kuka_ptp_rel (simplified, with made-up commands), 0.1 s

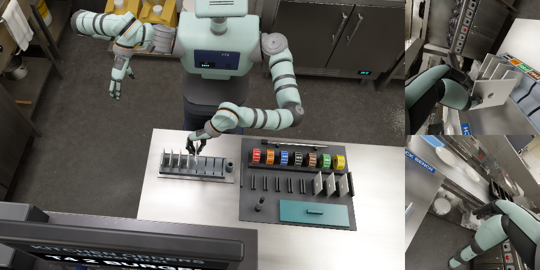R joints 132 95 -75 118 -131 131 -157, 396 -302 362, 0 0 -100, 92 -39 0, 81, tips 13 -10 103, 18 89 104, 3 90 105. L joints 84 32 -44 94 98 -85 2, 528 -52 176, 39 -3 -92, -1 100 -3, 0, tips 13 -33 104, 21 -45 105, 6 -46 104. Torso joints 231. Base. Camera 1071 10 1249, -50 -4 -87, -8 100 0

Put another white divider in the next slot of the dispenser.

R: PTP_REL {A1 -0.02, A2 0.09, A3 0.00, A4 0.01, A5 0.03, A6 -0.05, A7 -0.03}
L: PTP_REL {A1 -2.04, A2 -0.18, A3 -0.29, A4 1.30, A5 -3.13, A6 1.73, A7 -0.03}
